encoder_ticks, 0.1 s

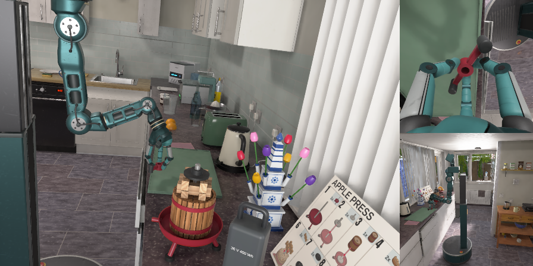R joints 3 -1 115 -26 -82 -142, 414 -66 913, 1 0 -100, -71 71 -1, 25, tips 0 -22 153, 17 10 152, -18 10 152. Torso joints 777. Base. Camera 167 -1250 1452, 31 90 -30, 95 -29 12
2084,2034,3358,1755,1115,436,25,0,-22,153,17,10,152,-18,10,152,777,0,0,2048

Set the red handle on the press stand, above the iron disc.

2122,2049,3409,1757,1078,412,11,0,-6,146,5,-1,145,-4,-2,145,777,0,0,2048
